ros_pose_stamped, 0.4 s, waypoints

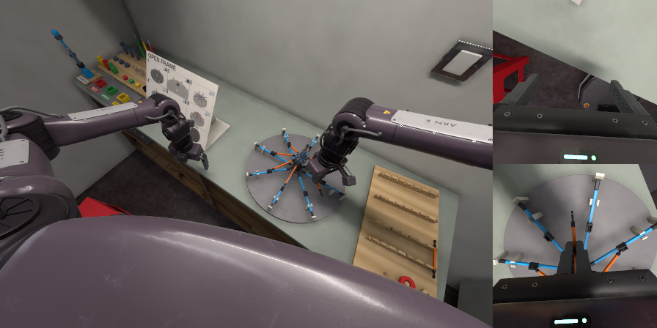R 457 -145 892, -4 -4 -100, -61 79 -1, 4. L 436 333 828, 0 0 -100, 0 -100 0, 110. Base. Camera 121 20 1482, 49 13 -86, 26 -96 0
right_pose: {position: {x: 0.4575, y: -0.1451, z: 0.8924}, orientation: {x: 0.323, y: -0.946, z: 0.013, w: 0.027}}
right_gripper: {position: 0.0037}
left_pose: {position: {x: 0.4356, y: 0.3334, z: 0.8280}, orientation: {x: 1.000, y: 0.000, z: -0.001, w: 0.001}}
left_gripper: {position: 0.1100}
base: {forward: 0.0000, left: 0.0000, turn_left: 0.000}

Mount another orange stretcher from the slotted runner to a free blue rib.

right_pose: {position: {x: 0.4702, y: -0.1101, z: 0.8748}, orientation: {x: 0.211, y: -0.978, z: 0.002, w: 0.000}}
right_gripper: {position: 0.0000}
left_pose: {position: {x: 0.4357, y: 0.3332, z: 0.8281}, orientation: {x: 1.000, y: 0.000, z: 0.000, w: 0.001}}
